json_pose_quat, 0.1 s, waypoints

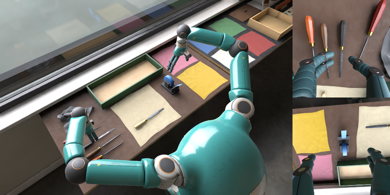R 543 -274 250, 0 0 -100, 0 100 0, 126, tips 0 -75 146, 12 74 147, -12 74 147. L 540 377 79, -1 -1 -100, 100 2 -1, 35, tips 0 27 145, 12 -26 146, -12 -26 147. Base. Camera -69 425 1119, 49 -35 -80, -61 -79 -2
{"right": {"position": [0.543, -0.274, 0.250], "rotation": [0.000, 0.000, 1.000, 0.000], "gripper": 0.126, "thumb": [0.000, -0.075, 0.146], "index": [0.012, 0.074, 0.147], "middle": [-0.012, 0.074, 0.147]}, "left": {"position": [0.540, 0.377, 0.079], "rotation": [0.003, 0.699, 0.715, -0.007], "gripper": 0.035, "thumb": [0.000, 0.027, 0.145], "index": [0.012, -0.026, 0.146], "middle": [-0.012, -0.026, 0.147]}, "base": [0.000, 0.000, 0.000]}

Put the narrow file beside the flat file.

{"left": {"position": [0.539, 0.404, 0.062], "rotation": [0.000, 0.703, 0.711, -0.009], "thumb": [0.000, 0.026, 0.145], "index": [0.012, -0.025, 0.146]}}
